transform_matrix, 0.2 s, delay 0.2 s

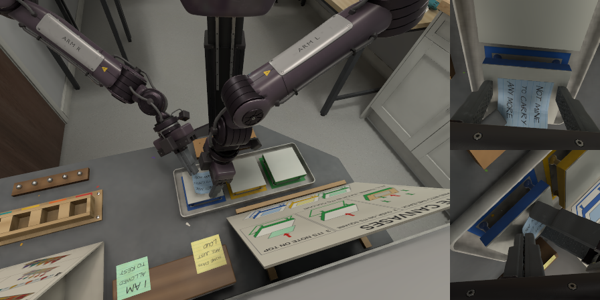R 464 -97 862, 62 47 -63, 0 80 60, 0. L 488 -50 852, 7 -25 -96, 97 26 0, 76. Base. Camera 772 -25 1415, -56 3 -83, 2 100 2
right matrix: -0.787 0.002 0.617 0.464 0.372 0.799 0.473 -0.097 -0.492 0.602 -0.629 0.862; gripper: 0.000
left matrix: -0.248 0.967 0.066 0.488 0.932 0.256 -0.255 -0.050 -0.263 -0.002 -0.965 0.852; gripper: 0.076
base: 0.000 0.000 0.000

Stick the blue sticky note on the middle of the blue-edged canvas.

right matrix: -0.787 0.002 0.616 0.465 0.372 0.799 0.473 -0.097 -0.491 0.602 -0.630 0.862
left matrix: -0.248 0.967 0.065 0.488 0.932 0.256 -0.256 -0.051 -0.264 -0.003 -0.964 0.861; gripper: 0.036
